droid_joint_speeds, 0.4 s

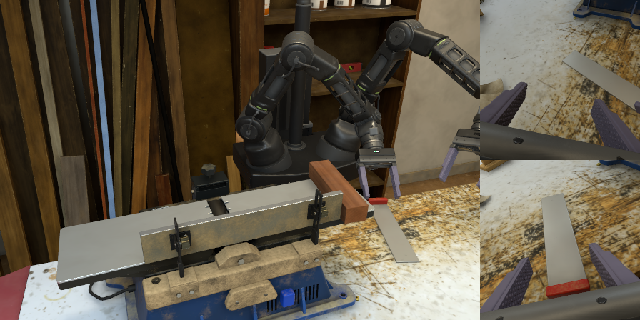R joints -52 38 11 122 96 -70 136, 438 81 52, 79 -21 -57, -26 -96 0, 80. L joints -33 17 -58 100 50 64 56, 568 221 153, 41 -63 -66, -91 -33 -25, 91. Torso joints 536. Camera 1299 -598 730, -84 24 -48, 28 96 -1

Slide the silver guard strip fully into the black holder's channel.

[-0.03, 0.18, -0.08, 0.02, -0.12, 0.05, 0.21, 0.34, -0.01, 0.00, 0.00, 0.00, -0.01, 0.00, 0.01, 0.18, -0.003]
